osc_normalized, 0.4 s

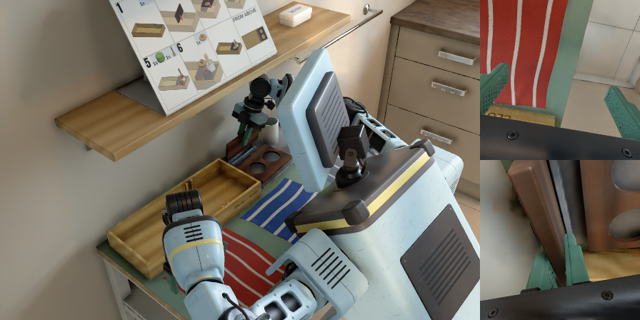R 675 -120 80, 11 33 -94, -99 -8 -15, 12. L 328 407 144, 0 0 -100, 0 100 0, 110. Base. Camera -298 854 1052, 57 -56 -61, -72 -69 -4

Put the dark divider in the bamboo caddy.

[-0.136, 0.096, 0.153, 0.001, 0.064, -0.228, 0.89, 0.000, 0.000, 0.000, 0.000, 0.000, 0.000, -1.00, 0.000, 0.000, 0.000]
